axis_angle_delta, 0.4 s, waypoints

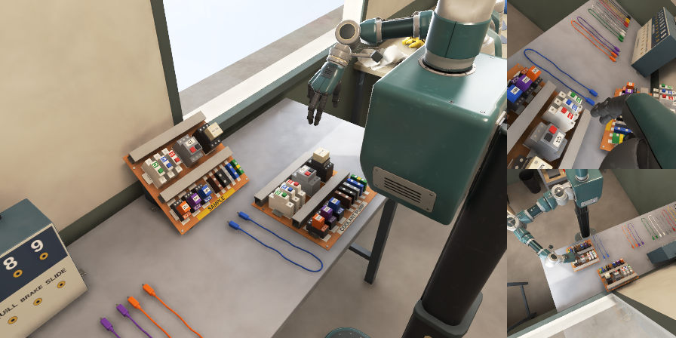R 407 -275 247, 2 2 -100, -2 100 2, 96, tips 15 -12 123, 24 106 124, 6 107 125, -10 40 66, -22 39 59. Base. Camera -97 597 883, 51 -56 -65, -75 -66 -3

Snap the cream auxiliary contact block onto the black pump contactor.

position: 0.0 0.0 2.1; rotation: 0.70 0.66 0.27 0.2; thumb: 0.0 0.0 0.0; index: 0.0 0.0 0.0; middle: 0.0 0.0 0.0; ring: 0.0 0.0 0.0; little: 0.0 0.0 0.0
base: 0.0 0.0 0.0
